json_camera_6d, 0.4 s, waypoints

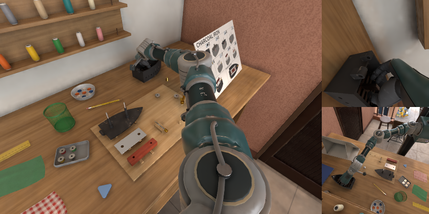R -85 -242 910, 32 32 89, -71 -54 45, 26, tips 14 26 124, 24 67 125, 6 67 125, -10 39 64, -22 40 58. Base. Head -60 45. Camera 532, 0 -71 -71
{"arm": {"position": [-0.085, -0.242, 0.910], "rotation": [-0.632, 0.773, -0.055, -0.706, -0.545, 0.453], "gripper": 0.026, "thumb": [0.014, 0.026, 0.124], "index": [0.024, 0.067, 0.125], "middle": [0.006, 0.067, 0.125], "ring": [-0.010, 0.039, 0.064], "little": [-0.022, 0.040, 0.058]}, "base": [0.000, 0.000, 0.000], "head": [-1.039, 0.779]}

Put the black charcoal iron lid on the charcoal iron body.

{"arm": {"position": [-0.084, -0.256, 0.896], "rotation": [-0.632, 0.773, -0.055, -0.706, -0.545, 0.453], "gripper": 0.026, "thumb": [0.014, 0.026, 0.124], "index": [0.024, 0.067, 0.125], "middle": [0.006, 0.067, 0.125], "ring": [-0.010, 0.040, 0.065], "little": [-0.021, 0.039, 0.059]}, "base": [0.000, 0.000, 0.000], "head": [-1.039, 0.780]}
